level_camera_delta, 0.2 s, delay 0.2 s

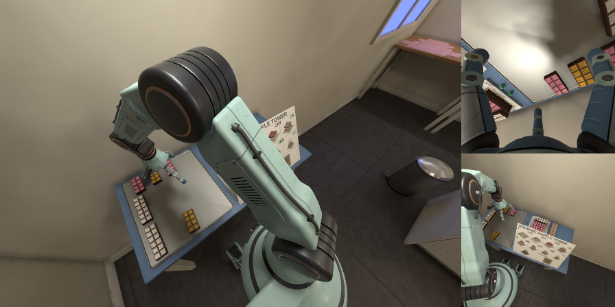R -269 583 329, 13 99 4, -86 9 50, 142, tips 0 -88 143, 77 44 143, -76 44 143. Base. Camera 700, 0 80 60, 100 0 0

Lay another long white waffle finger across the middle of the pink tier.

R434514432514557505500t500500500i500499500m500500500 B500500500
